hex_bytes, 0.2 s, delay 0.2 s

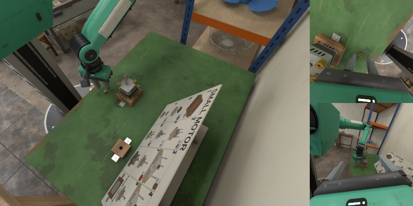R -469 288 142, 65 7 75, 70 -42 -57, 110. L -225 571 410, 0 100 0, -98 0 21, 34. Base. Camera 617, 0 87 50, 100 0 0

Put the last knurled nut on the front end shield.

8008008008008008000007F87FF874800800800B01800800800
